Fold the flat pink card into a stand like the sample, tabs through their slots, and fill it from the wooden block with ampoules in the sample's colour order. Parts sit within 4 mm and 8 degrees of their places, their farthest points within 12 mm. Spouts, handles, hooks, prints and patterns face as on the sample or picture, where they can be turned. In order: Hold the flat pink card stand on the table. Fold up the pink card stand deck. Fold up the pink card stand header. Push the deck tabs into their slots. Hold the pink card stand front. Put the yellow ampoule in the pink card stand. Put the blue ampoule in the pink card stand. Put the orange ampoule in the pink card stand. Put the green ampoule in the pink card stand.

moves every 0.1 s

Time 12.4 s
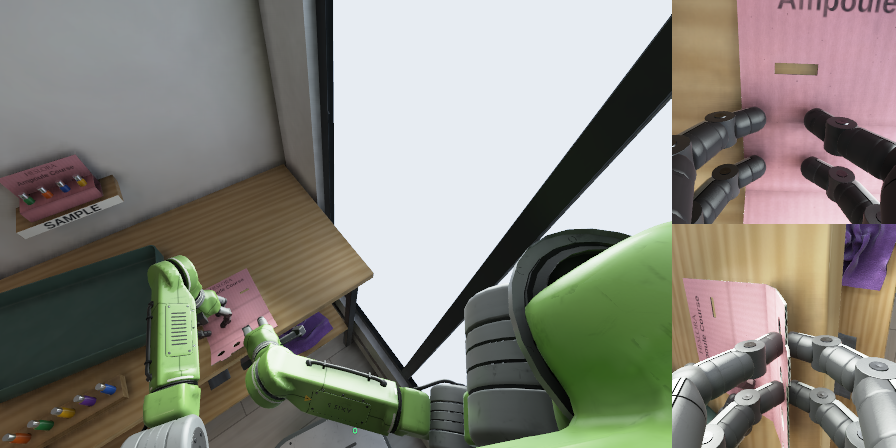C552 R450688310466578552543562434000t518494646i518507645m482506646r482494646e544639261 L414698321500600500583500555024t518520646i518480646m482480647r482520646e438631249

R492488511484500490500
R492489512484500490500
R491490513484500489500
R491491513484500489500
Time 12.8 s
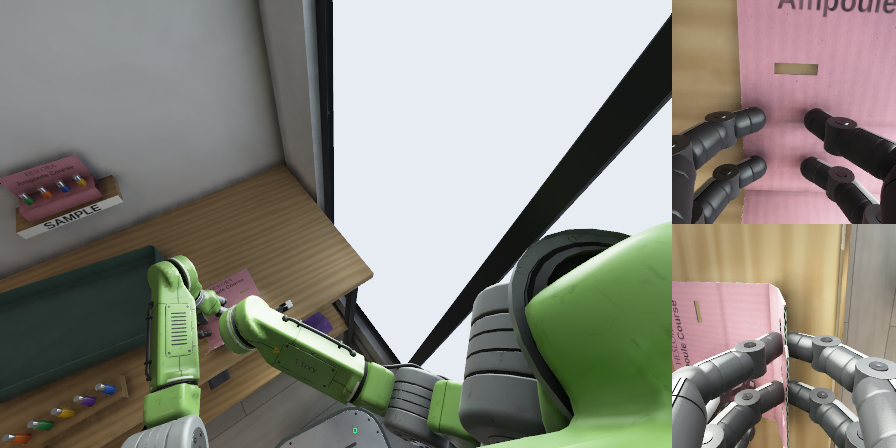C552 R446683315481594529551535421000t518494646i518506645m482506646r482494646e527636267 L414698321500600500583500555024t518520646i518480646m482481647r482520646e438631249

R491493514484500489500
R490494514485500490500
R490496514485500490500 Lm500501500
R491498513484500490500
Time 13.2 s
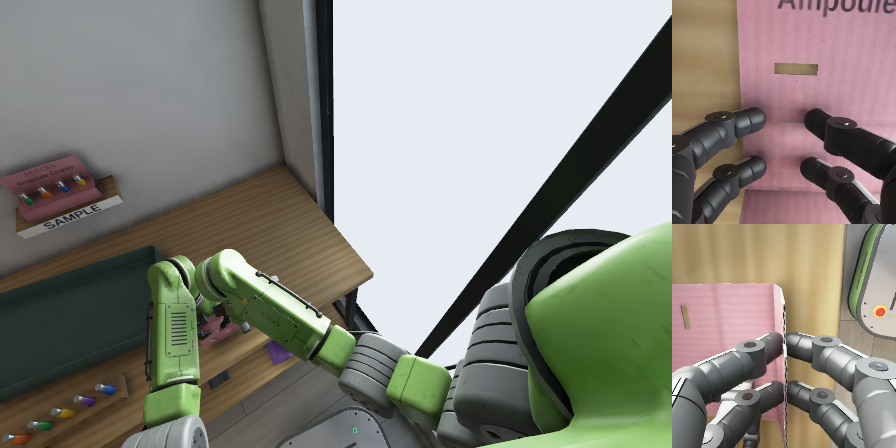C552 R442681321496600506554508416000t519494646i518506645m482506646r482494646e511629278 L414698321500600500583501555024t518520646i518480646m482481647r482520646e438631248

R494504509484500489500
R498511503485500490500
R502517497487500491500 Lr500502501
R505520493491500493500
